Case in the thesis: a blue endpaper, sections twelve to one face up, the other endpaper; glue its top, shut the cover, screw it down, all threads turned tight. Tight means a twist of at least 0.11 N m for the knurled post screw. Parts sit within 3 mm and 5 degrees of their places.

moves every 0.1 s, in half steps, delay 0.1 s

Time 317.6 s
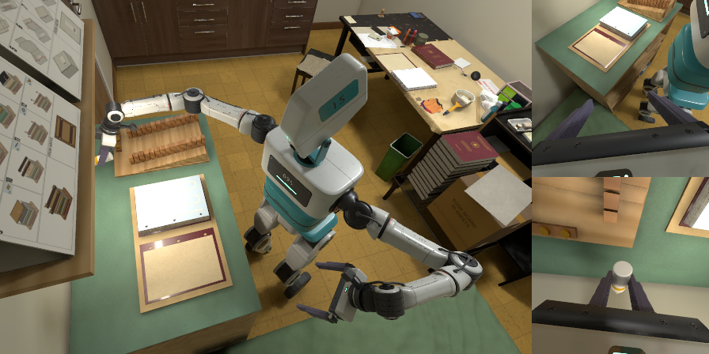C554 R345766449458588479535494407035e444703487 L554725314452580535547490588128e655689317

R493548510e500508497
R499536501501500501500
R500520500
R500506500
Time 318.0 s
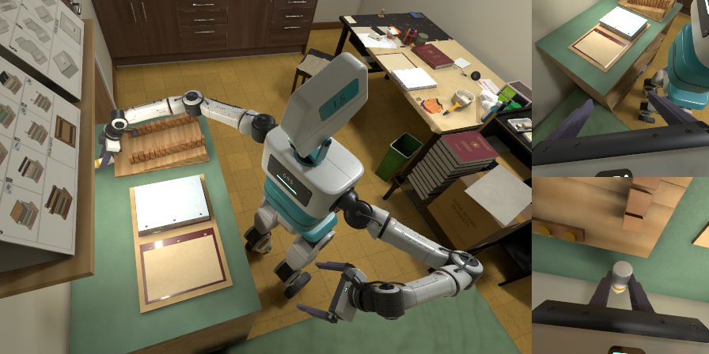C554 R342776452454587481539500408035e444706486 L554725314451580534547490588128e655688317

hold
hold
R501520499
R501538499
R501536499
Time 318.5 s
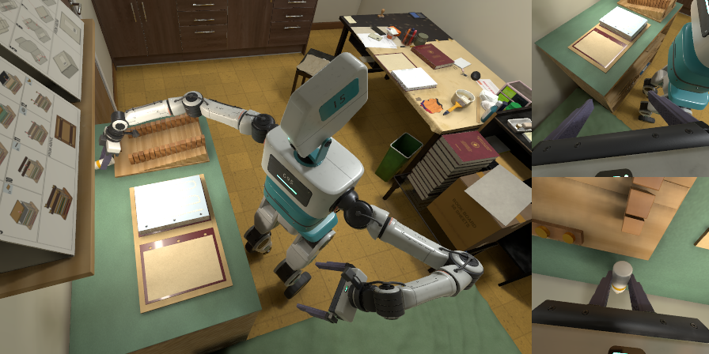C554 R342779452454587481539500408035e444707486 L554725314452580534547490588128e655688317

R500522500500500500517
R501510501
hold
hold
